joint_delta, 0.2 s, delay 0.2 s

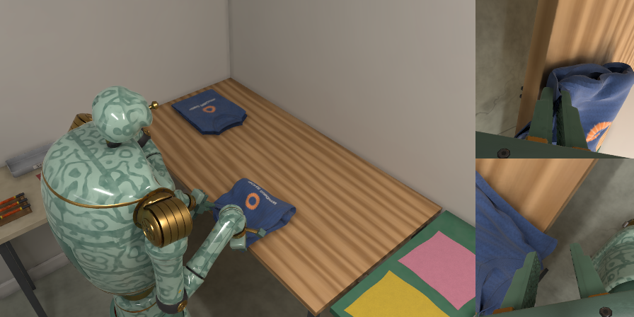R joints -5 0 -12 126 141 119 15, 358 -157 76, 33 13 -93, -62 -71 -32, 34. L joints 54 28 -112 110 21 -100 52, 396 100 28, 76 0 -65, 65 1 76, 6. Torso joints 399. Base. Camera -234 -895 1245, 47 61 -64, 78 -62 -2

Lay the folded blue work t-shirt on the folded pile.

R475512479516503451589500 L500501500501499500500501 B500500500
